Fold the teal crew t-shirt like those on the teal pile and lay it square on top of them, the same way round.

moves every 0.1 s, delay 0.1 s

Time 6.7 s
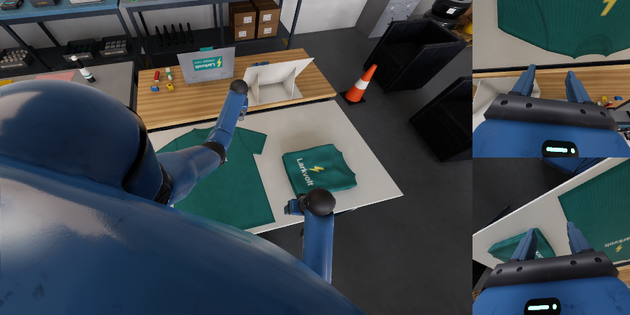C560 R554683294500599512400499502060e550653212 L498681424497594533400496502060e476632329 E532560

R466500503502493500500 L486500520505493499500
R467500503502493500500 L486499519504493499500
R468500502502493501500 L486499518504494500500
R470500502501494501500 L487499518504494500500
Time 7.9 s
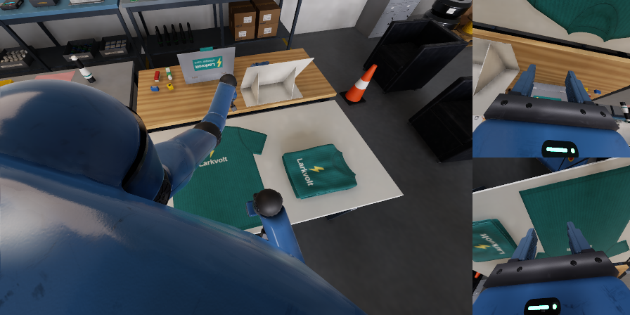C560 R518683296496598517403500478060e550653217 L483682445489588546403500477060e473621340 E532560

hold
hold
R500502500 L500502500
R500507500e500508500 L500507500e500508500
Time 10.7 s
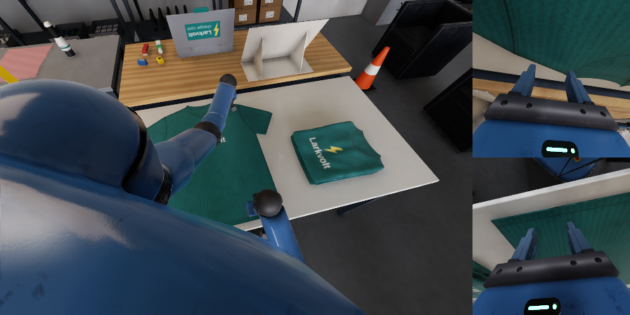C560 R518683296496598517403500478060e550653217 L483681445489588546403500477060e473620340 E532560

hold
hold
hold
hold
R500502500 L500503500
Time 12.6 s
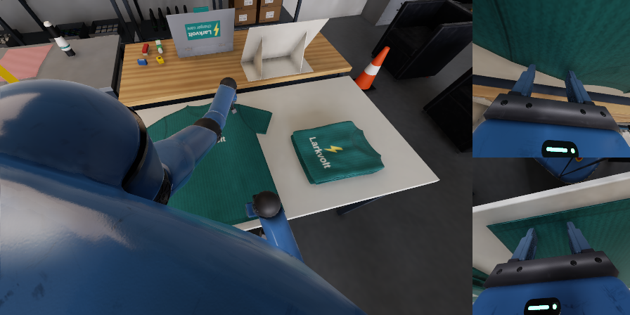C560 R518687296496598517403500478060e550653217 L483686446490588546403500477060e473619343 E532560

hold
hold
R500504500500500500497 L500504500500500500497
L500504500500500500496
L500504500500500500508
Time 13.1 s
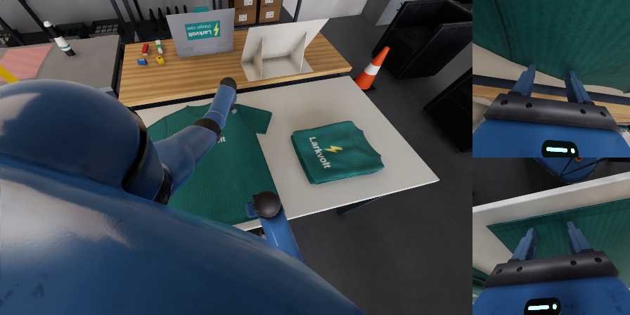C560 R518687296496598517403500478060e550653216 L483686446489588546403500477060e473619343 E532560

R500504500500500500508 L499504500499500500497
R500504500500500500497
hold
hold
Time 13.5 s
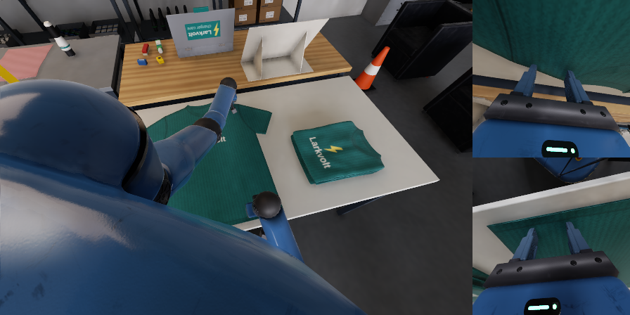C560 R518687296496598518403500478057e550653216 L483686446489588546403500477058e474619343 E532560

R500504500499500499496 L500505500500500500497
R500504500499500499508
R500504500500500500497 L500504500499500500497
hold
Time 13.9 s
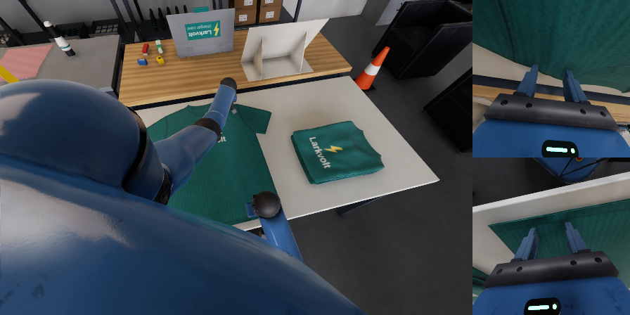C560 R518687296497598517403501478053e550653217 L483686447489588546403500477050e474619343 E532560

R501503500 L500504500500500500497
hold
L499505500500500500497
R500504500499500500497
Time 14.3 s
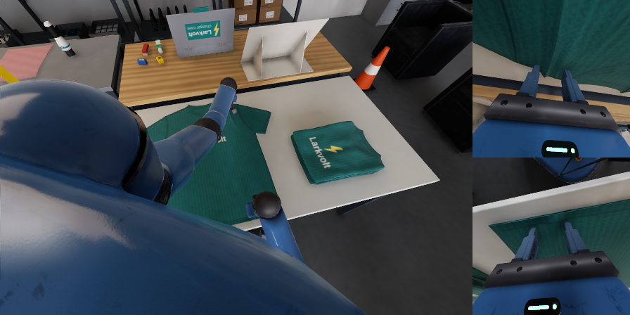C560 R518687296496598518403500478050e550653216 L483686446489588546403500477045e474619343 E532560

L500504499499500500497
R501504500500500499497
L500505500499500500497
R500503500500500500497
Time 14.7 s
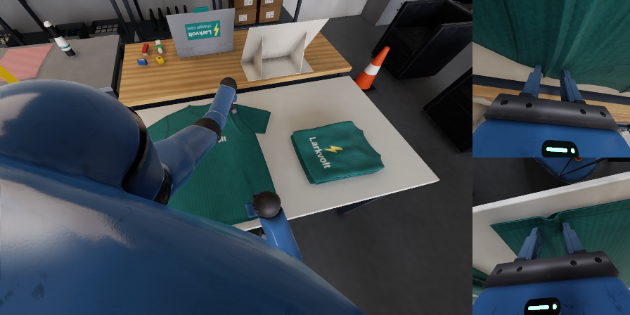C560 R518687296496598517403500478045e550653216 L483686446489588546403500477039e474619343 E532560

L499505500500500500497
R501504500499500500497
L500504500499500500497
R501504500499500499497
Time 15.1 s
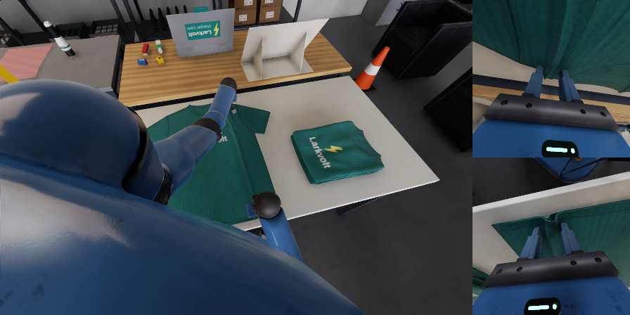C560 R518687296496598517403500478039e550653216 L483686447489588546403500477033e474619343 E532560

L500505500500501500497
R500504500500499500497
L499505499499500500497
R501504500500500500497
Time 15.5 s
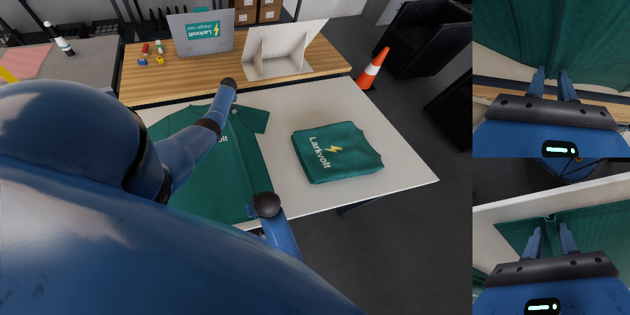C560 R518687296496598517403500477033e550653217 L483686447490588547402500478028e474619343 E532560

L499505500499500500497
R501504500499500500497
L500505500500500500497
R500504500500500499497
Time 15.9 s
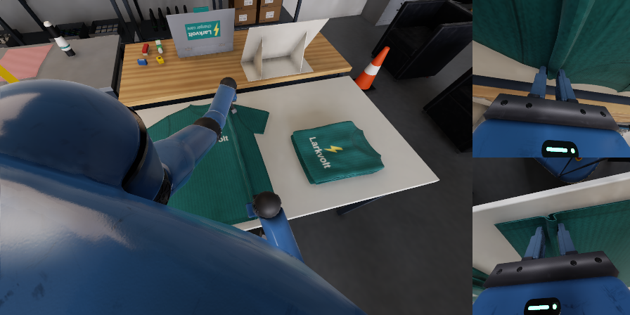C560 R518687296496598517403500477028e550653216 L483686447490588546402500478022e474619343 E532560

L500506500499500500497
R500503500499500500497
L499505500500500500497
R501504500500500500497
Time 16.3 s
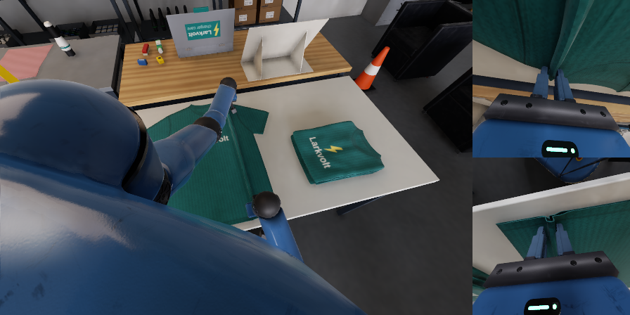C560 R518687296496598517403500477022e550653217 L483686447490588546403500478017e474618344 E532560

L499506500499500500497
R501503500499500500497
L500506500499500500497
R500504500500500499497
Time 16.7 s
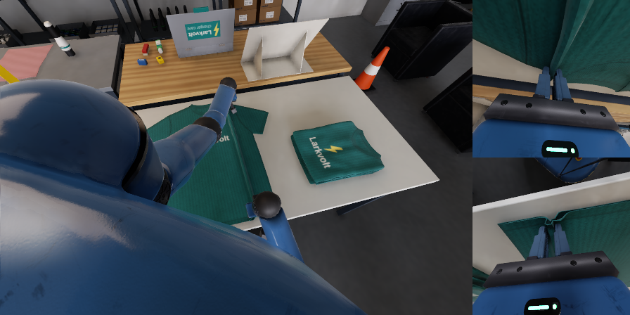C560 R518687296496598517403500477017e550653217 L483686447490588546402500478012e474618344 E532560

L500506499500500500497
R500503500499500500497
hold
R501504500499500500497
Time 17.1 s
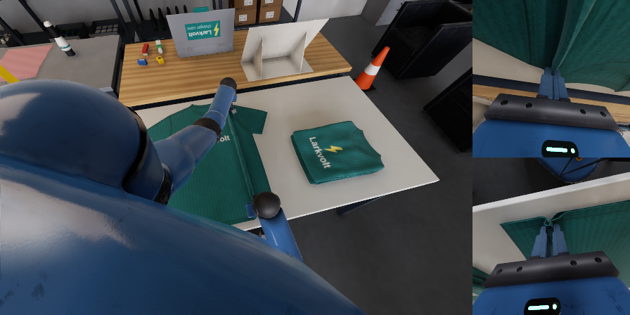C560 R518687296496598517403500477012e550653216 L483686447490588547402500478005e474619343 E532560

hold
R501503500500500500497 L499506500499500500508
hold
hold
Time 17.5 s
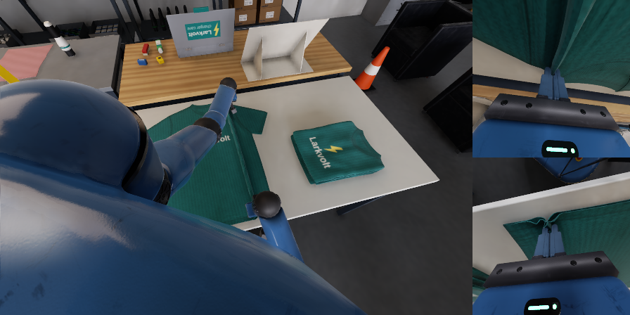C560 R518687296496598518403500477004e550653216 L483686447490588546402500478005e474619343 E532560

hold
hold
R500503500499500500508
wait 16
R500503500499500499490 L499506499499499500490
hold
hold
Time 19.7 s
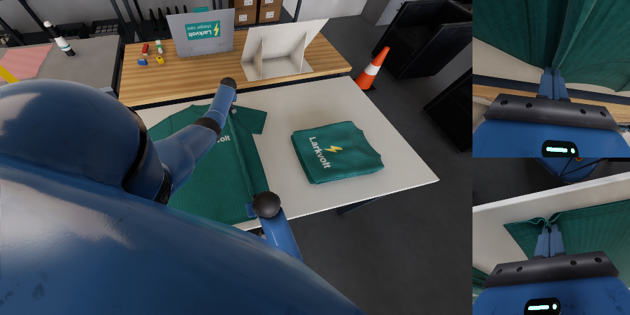C560 R518687296497598517403501477004e550653217 L483686447490588546403501477005e473619343 E532560

R501502500500500500500 L499505499
R501499500 L499502500
R500495500501500500500 L499498500
R500491500 L499494500
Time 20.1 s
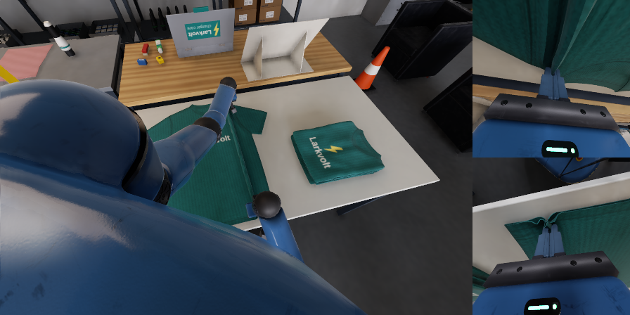C560 R518686296497598518403501478004e550653216 L483686446490588546403500477004e473619343 E532560

R500489499501500501500 L499490500
R500489499 L499490499
R500492499501499500500 L499491500
R500495500
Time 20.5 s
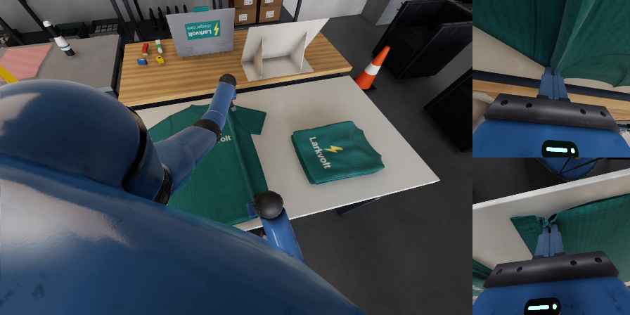C560 R518682296496598519403500477004e550653216 L483682446490588545403500477004e473620342 E532560

hold
L500500500
hold
hold
hold
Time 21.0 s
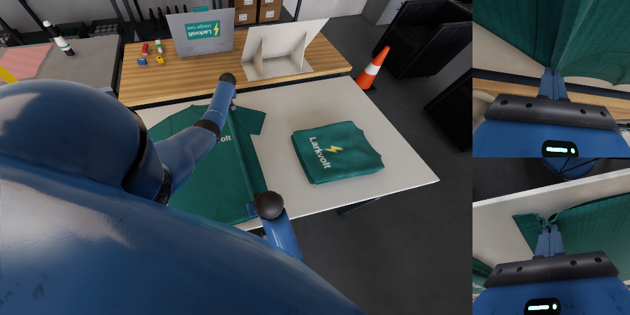C560 R518681296496598520403500477004e550653216 L483681446489589545403500477004e473620342 E532560

hold
R500499500 L500499500
R500496500e500496500 L500496500e500495501
R500491500e500491500 L500491500e500489501
R500486499e500485499 L500485500e500484501
R500481499e500481500 L500480499e500481500
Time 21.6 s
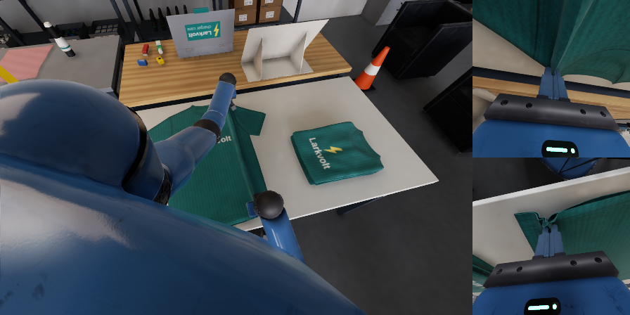C560 R518681296496598520403500477004e550653216 L483681446489589545403500477004e473620342 E532560

R500476499e500479501 L500476499e500479500
R500473500e499479502 L500473500e500479500
R500476500e499479501 L500475500e500479500
R500478500e500479500 L500478500e500479500
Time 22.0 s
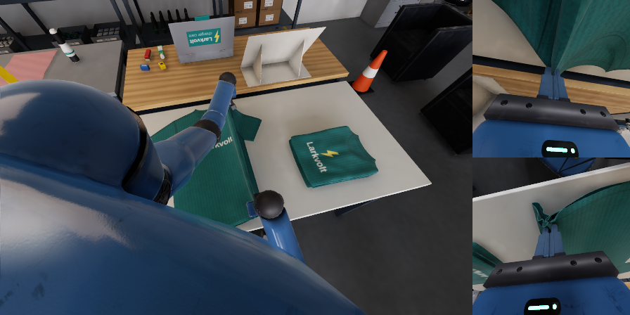C560 R518680296496598520403500477004e550653217 L483680446489588545403500477004e473620342 E532560

R500478499e500479500 L500479500e500479500
R500478499e500480500 L500479500e500479501
R500481500e500480500 L500480500e500479501
R500481500e500480500 L500480500e500479501
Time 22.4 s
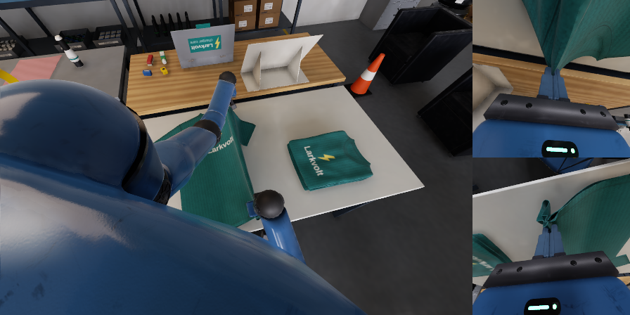C560 R518679296496598520403500477004e550653217 L483680446489589545403500477004e473620341 E532560

R500479500e500480500 L500479500e500479500
R500478499e500480500 L500478500e500479500
R500479499e500480500 L500479500e500480500
R500480500e500480500 L500480500e500480500
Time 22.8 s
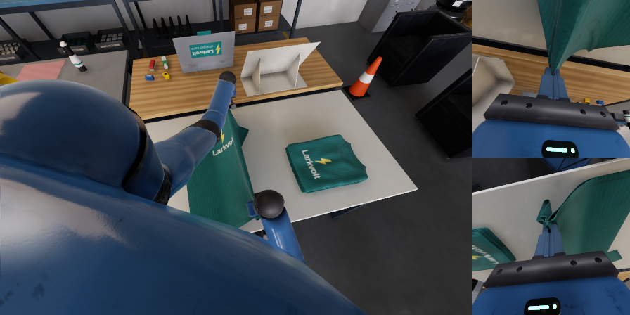C560 R518680296496598520403500477004e550653217 L483679446489589545403500477004e473620341 E532560

R500480500e500480500 L500480500e500480500
R500480500e500480500 L500480500e500480500
R500480499e500480499 L500480500e500480500
R500480499e500480499 L500480499e500480500
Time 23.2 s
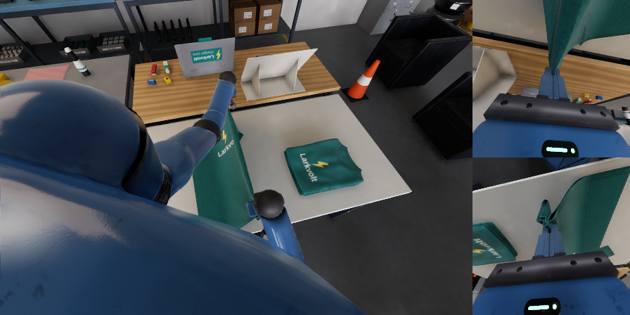C560 R518680296496598520403500477004e550653217 L483680446489589545403500477004e473620342 E532560

R500480499e500480499 L500480499e500479500
R500482499e500479499 L500482500e500479501
R500486500e501480498 L500486500e500478501
R500491500e501487498 L500491500e500486501
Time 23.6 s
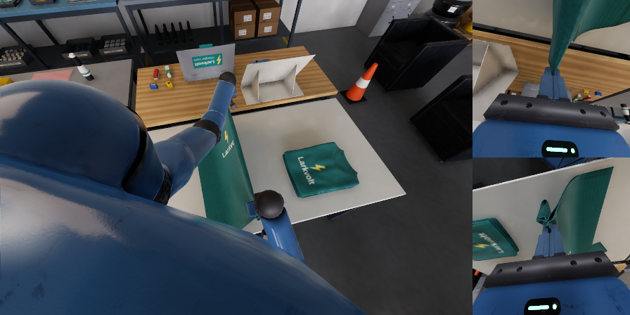C560 R518680296496598520403500477004e550653216 L483680446489589545403500477004e473620342 E532560

L500496500
hold
hold
hold
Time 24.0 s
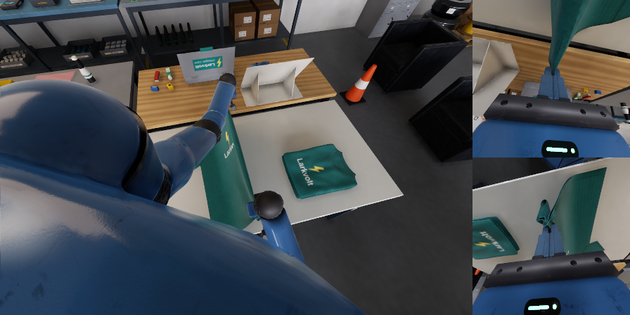C560 R518682296496598520403500477004e550653216 L483682446489589545403500477004e473620342 E532560

hold
hold
hold
hold
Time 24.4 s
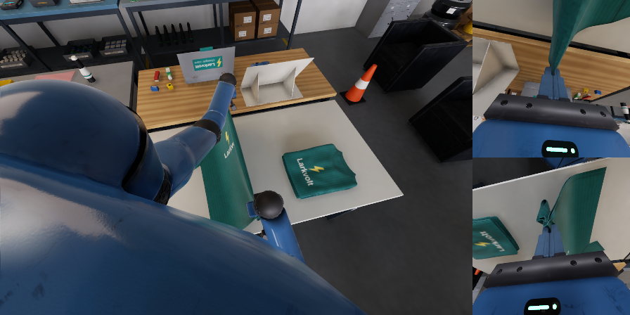C560 R518681296496598520403500477004e550653216 L483682446489589545403500477004e473620342 E532560

hold
hold
hold
R501499501502501500500 L500498502
R501498504504501500500 L501496504
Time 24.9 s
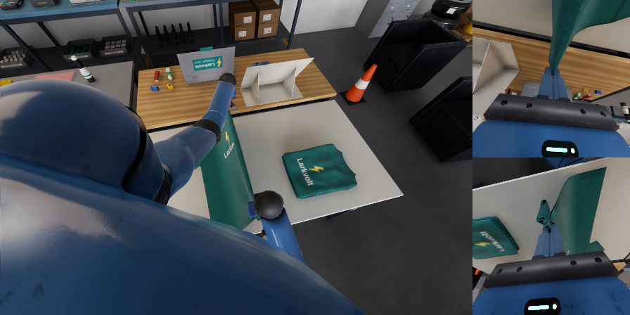C560 R518681296496598520403500477004e550653216 L483681446489589545403500477004e473620342 E532560

R502495506504500500500 L503494506501500499500
R503493507504500499500 L504492508501500498500
R505491509504500498500 L505491509500500497500
R506489510504500497500 L505489510500500496500
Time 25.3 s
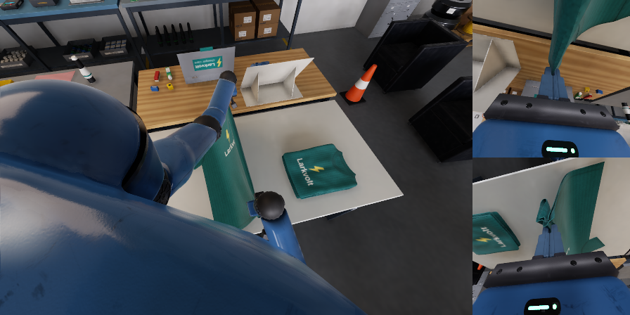C560 R519680298496597526403502478004e550653216 L484679449491588546403502477004e474617344 E532560

R508487510504500497500 L506487510501500496500
R509486511504499496500 L507485510501500495500
R512484512505499495500 L507484510501499495500
R515482512505498495500 L507482511501499495500
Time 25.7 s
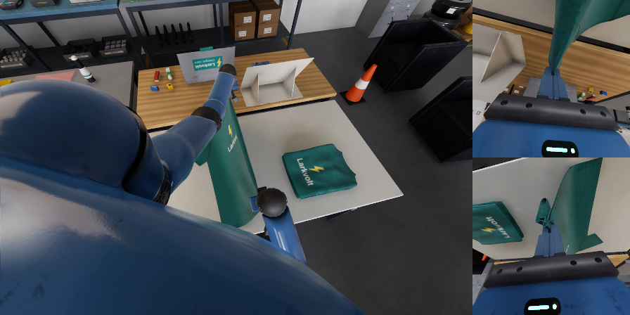C560 R522675303501595531403508477004e549653218 L487674453497589546403508477004e474611348 E532560

R517481512504498495500 L507481510501498494500
R519480512504498494500 L507479510501498493500
R521478513504497493500 L506479509501498492500
R522477513504496493500 L506478508501497492500
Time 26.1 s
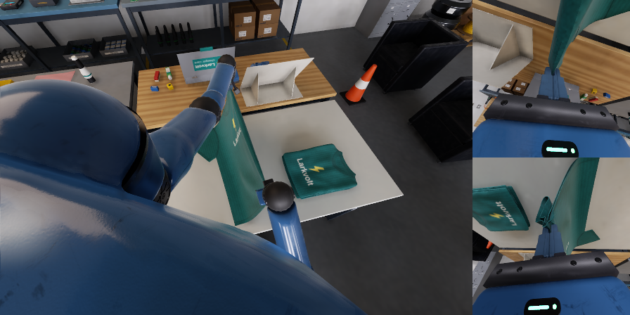C560 R530666309507592538405517475004e548653222 L490666458503588548405517475004e474605352 E532560

R524476513505496493500 L506476507501496493500
R527476512505496493500 L506475506501496493500
R529475512504495492500 L506475505502496492500
R529474512504495492500 L506474504502496491500
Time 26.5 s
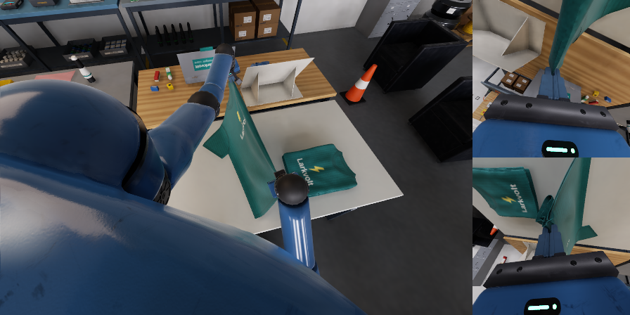C560 R541656315513588545409528471004e548653227 L493656461511586549409528470004e473602353 E532560

R530474511504495492500 L506474502502495491500
R532473511504494492500 L505473501503495491500
R533473511505494492500 L505474499503495491500
R533473510505494492500 L505473498503495491500
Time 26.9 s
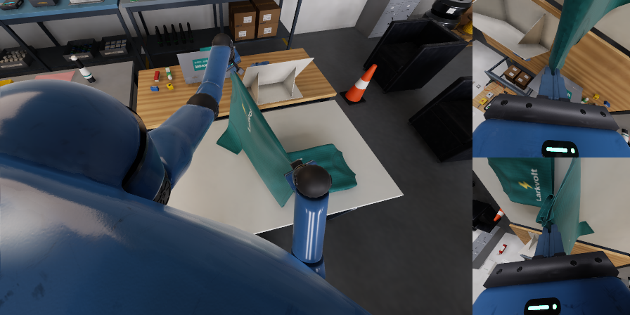C560 R554644320519584551416540465004e549651234 L495644462518583553416541465004e472604352 E532560

R534472509504494491500 L506472496503495492500
R535472508504494491500 L506473494503495492500
R536473508505494492500 L506473493503494492500
R536473508505494492500 L506474492503494492500
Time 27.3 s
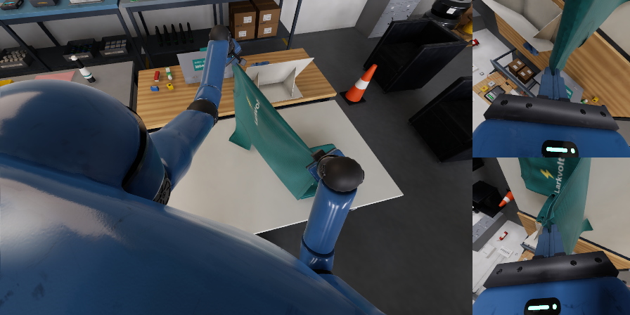C560 R570632325524578558425553460004e552650241 L498632461524578558425553461004e471608350 E532560

R535473506504494492500 L507473490504494492500
R535474505504494492500 L507474488504494492500
R536474505504494492500 L507475486504495492500
R536475504504495493500 L507475484504495492500
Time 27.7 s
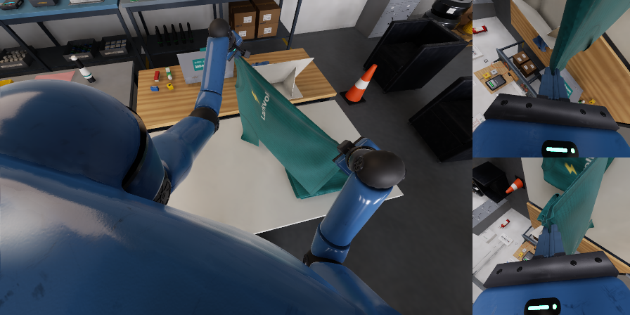C560 R586621328526571566436564457004e559647248 L501621456527571565436564457004e472613347 E532560

R535476503504495493500 L507476483504494493500
R534477503504495493500 L507477482504494494500
R534477502504495493500 L507478481504494494500
R533478501504495493500 L507479480504494494500
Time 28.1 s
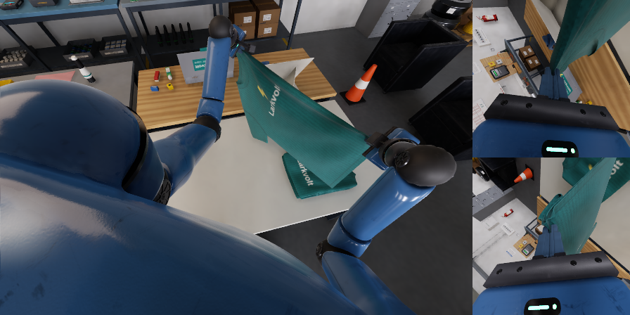C560 R601610330528564572446572456004e569643253 L504610449529564571447573457004e473619343 E532560

R532480501504495494500 L508480479504495494500
R532481500504496495500 L508481478503495495500
R530483499503496495500 L508483478503495496500
R529485499502497495500 L507485478503494496500
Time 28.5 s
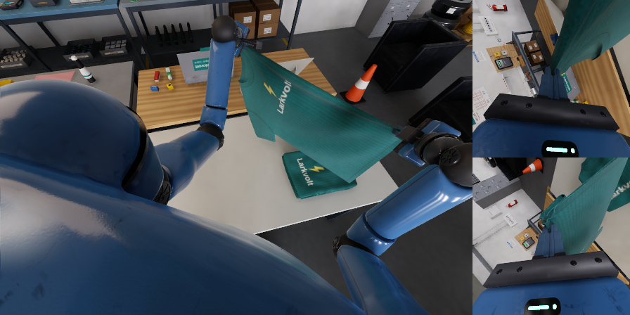C560 R616601330527557577456579457004e579639255 L507601439528557577457579457004e476623338 E532560

R528486499502497495500 L507487477503495497500
R526488498502497496500 L507488477503495497500
R524490497502498496500 L507490477502495497500
R523491497502498496500 L507492478501496498500
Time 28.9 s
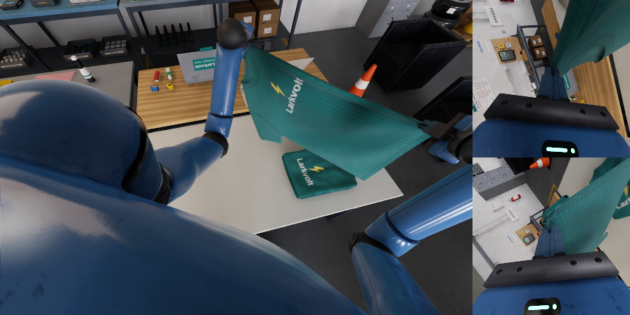C560 R628596330527553580464583457004e587635256 L510595429525552582465583458004e480627333 E532560

R522493497501498497500 L507494479501496499500
R520496497500499498500 L506496480501496499500
R518498497499500498500 L505498481501497499500
R516499497499500498500 L505499482500497500500
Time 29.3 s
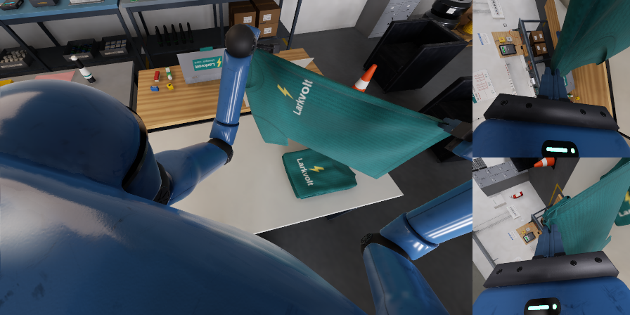C560 R638593329527551582469585457004e593632255 L513593420521550584469585457004e483629329 E532560

R514499497499500498500 L504500484500497500500
R512499497499501497500 L504500486500497500500
R510499498499502497500 L503499490
R507500499499502498500 L502499493500499499500
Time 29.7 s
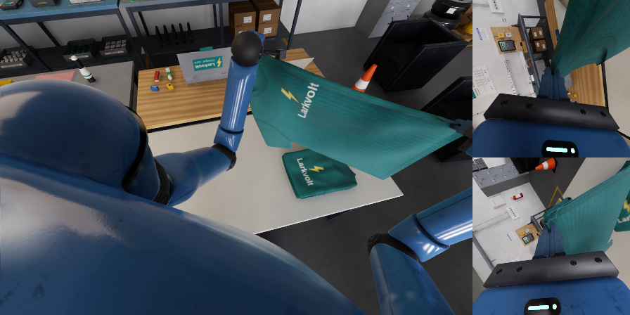C560 R645593328529552581471585456004e596631254 L516593412517550585471585456004e486631325 E532560

R504499500499502498500 L501500496500499499500
R503499501499502498500 L500500498
hold
hold
